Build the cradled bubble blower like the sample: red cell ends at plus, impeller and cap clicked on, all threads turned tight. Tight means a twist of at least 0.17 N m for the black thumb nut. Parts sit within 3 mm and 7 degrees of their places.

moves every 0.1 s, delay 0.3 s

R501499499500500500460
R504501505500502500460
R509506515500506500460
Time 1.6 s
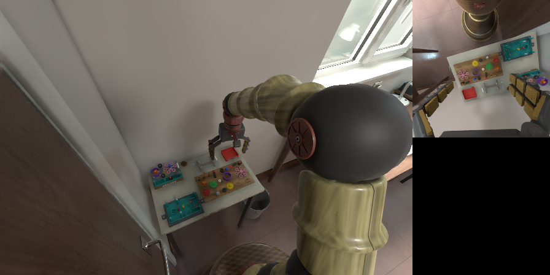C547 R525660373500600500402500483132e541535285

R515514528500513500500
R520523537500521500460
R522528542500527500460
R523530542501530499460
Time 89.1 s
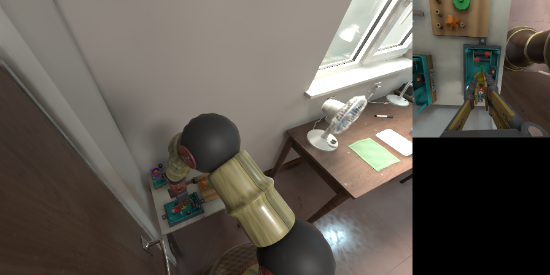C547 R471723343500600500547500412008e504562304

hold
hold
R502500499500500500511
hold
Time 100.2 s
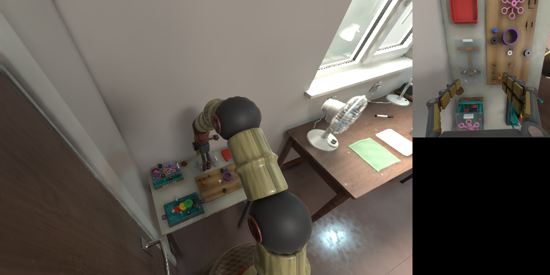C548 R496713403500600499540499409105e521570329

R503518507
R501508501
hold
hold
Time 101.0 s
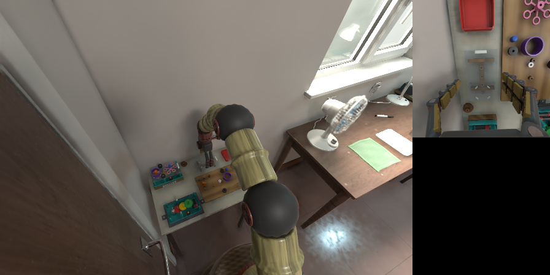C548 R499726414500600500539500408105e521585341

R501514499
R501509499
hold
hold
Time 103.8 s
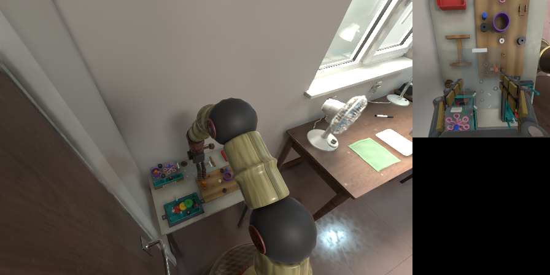C548 R487714384500600501540500408093e516565321

R481492449
R481493449
R482495450
R483498454
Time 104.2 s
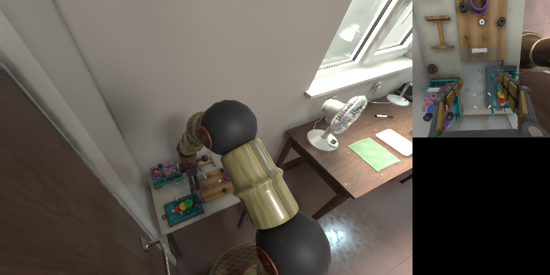C547 R480712365500600501540500408093e513560312

R488503466
R493505480
R497504491
R500501497500500500500
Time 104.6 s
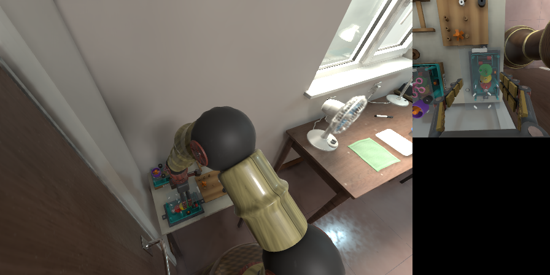C547 R473711346500600500540500408093e510555301

hold
hold
hold
hold
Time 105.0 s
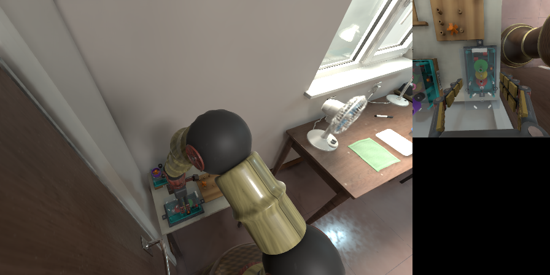C547 R472713343500600500540500408093e508555299

R500501500
R500503499500501500500
R500506499
R500507499
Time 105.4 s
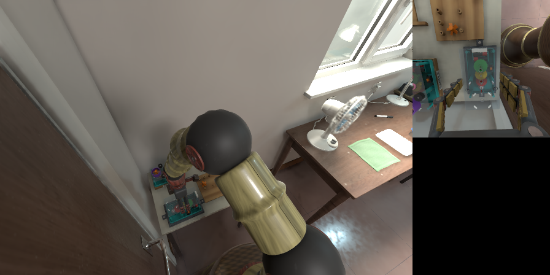C547 R471713343500600500540500408093e508555299

R501509499
R501510499
R502512499
R501512499
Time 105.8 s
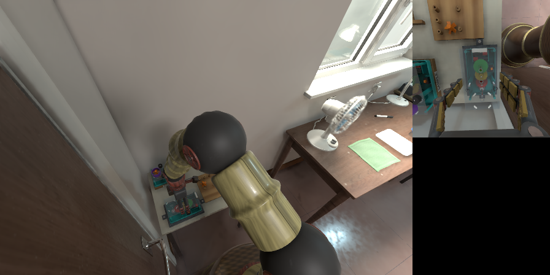C547 R471716343500600500539500408093e507557301

R501510499
R501508499
R501504499
hold
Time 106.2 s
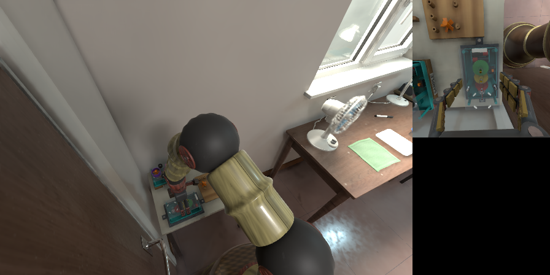C547 R471722343500600500539500408093e504561303

R501499499
hold
R501499499500500500511
hold
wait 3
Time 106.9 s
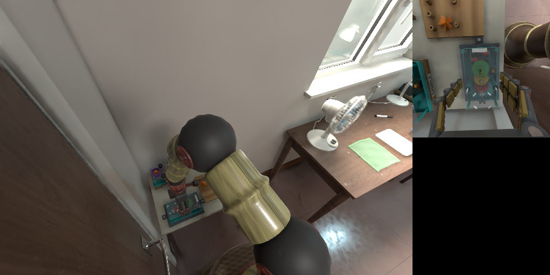C547 R471724343500600500539499408093e503562305

hold
hold
hold
R504488501
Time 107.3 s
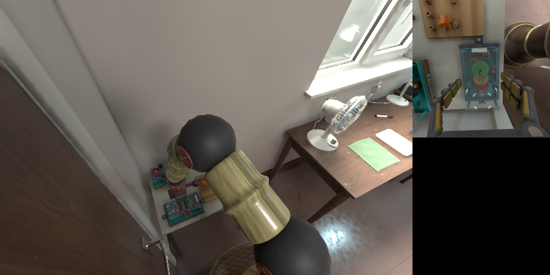C547 R471724342500600500539499408104e503562305

R508478503501500501460
R520474508501498501460
R533478513500496500460
R542486518499495500500
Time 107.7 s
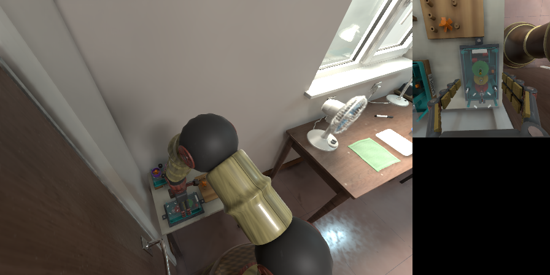C547 R473720343500600500539500408104e506559303

R545493520500494499500
R547500520500493499500
R547502520501493499500
R547504520501493499460
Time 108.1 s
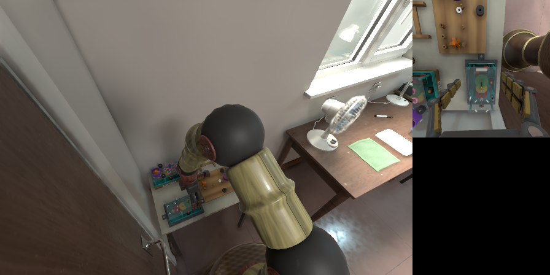C547 R488714350499600500546500411104e516555304

R547504520501493499460
R547506520500493499460
R546508520500493499460
R543514518500494499465
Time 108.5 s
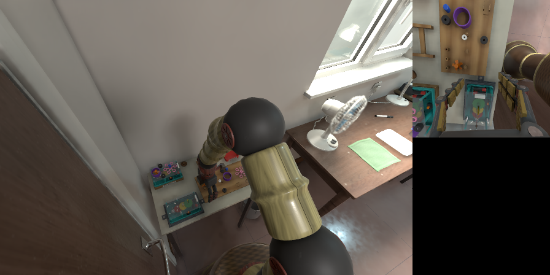C547 R507716359499600500555500416080e526556310

R536518516501496499500
R524519510501498499500
R512515504
R504508500
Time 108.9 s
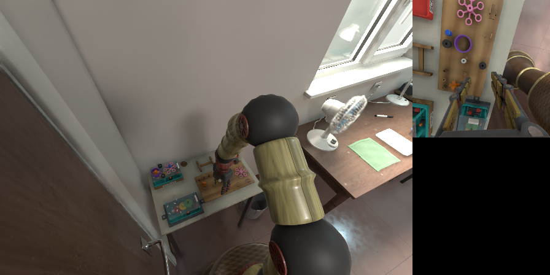C547 R524721367499600499561500421044e534561317

R501502499
hold
hold
R501509500
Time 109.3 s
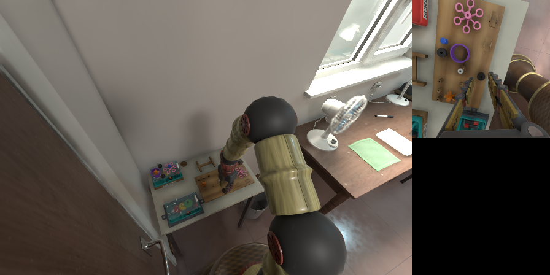C547 R527726368500600500562500421036e535564320

R501517500
R501519499
R501512500
R501506498
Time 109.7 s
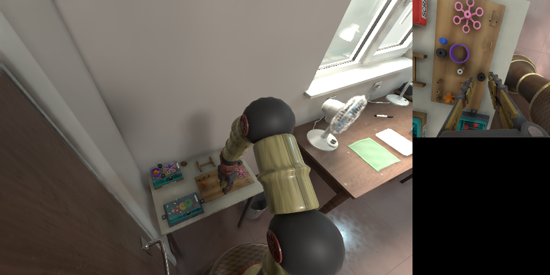C547 R527730368500600500562500421036e535567323

hold
hold
R501498500500500500477
hold
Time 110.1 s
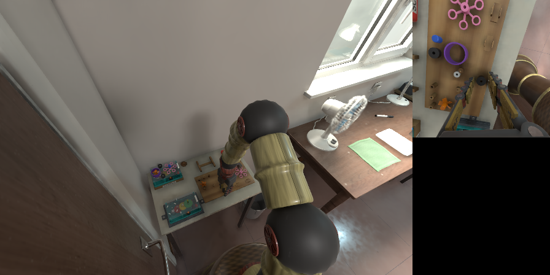C547 R527734368500600500562500421036e534569325

hold
hold
hold
hold
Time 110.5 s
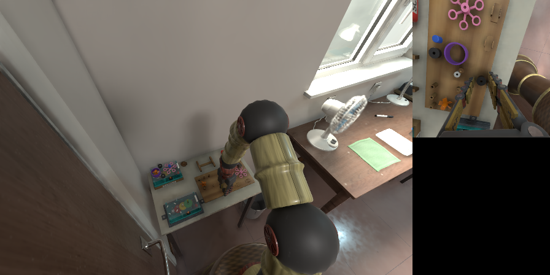C547 R527734368500600500562500421036e534569325

hold
hold
hold
hold
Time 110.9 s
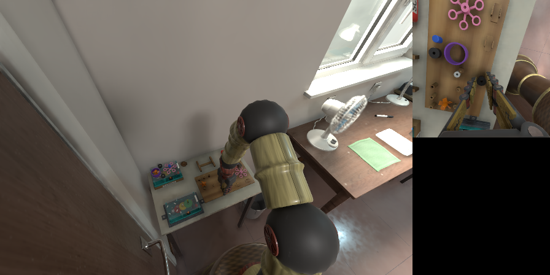C547 R527734368500600500562500421023e534569325

hold
hold
R499486498
R495473495500498500500
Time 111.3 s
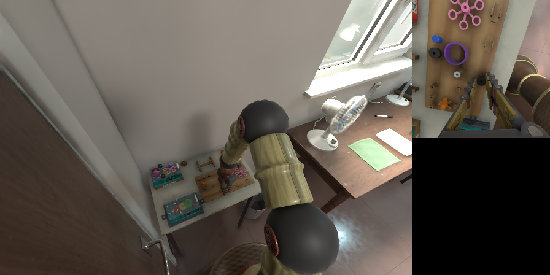C547 R527734368500600500562500421022e534569325

R483465489500491500500
R471466480500482500500
R462472476500475500500
R458478473499470501500
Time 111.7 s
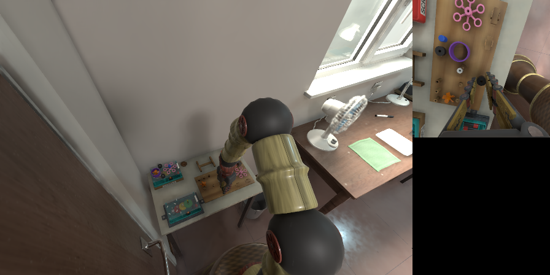C548 R523725366500600500566500425022e533563318

R456484472498467501500
R455486472499465501500
R455487470499464501500
R455487470499465501500
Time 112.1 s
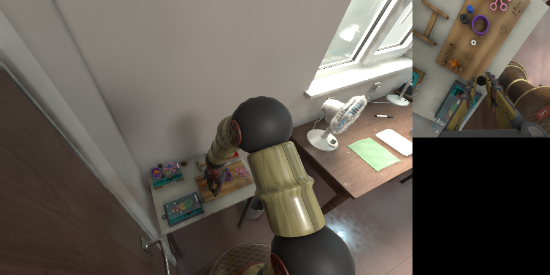C547 R509716357501600501588500452022e527556310

R455488470499466501500
R455490471499468501500
R456494472499472501500
R459499474499477501500
